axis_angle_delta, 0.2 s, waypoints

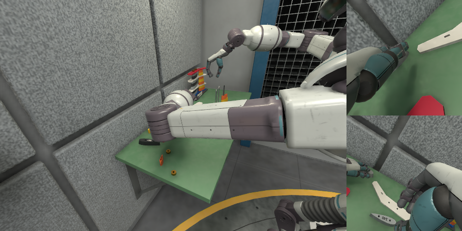R 712 -298 1124, 0 -1 -100, 99 17 0, 25, tips 21 35 154, 33 81 155, 9 81 155. L 844 -58 824, 0 0 -100, -100 9 0, 36, tips 74 -127 92, 38 -177 119, 6 -190 126. Base. Camera 137 640 1422, 65 -59 -49, -70 -71 -8

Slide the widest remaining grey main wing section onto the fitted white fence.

right position: 0.0 0.0 0.0; gripper: 2.5; thumb: 0.0 0.0 0.0; index: 0.0 0.1 0.0; middle: 0.0 0.1 -0.1
left position: -0.2 0.0 -0.8; rotation: -0.76 -0.35 -0.55 0.6; gripper: 3.6; thumb: 0.0 0.0 0.0; index: 0.0 0.0 0.1; middle: 0.0 0.0 0.0
base: 0.0 0.0 0.0
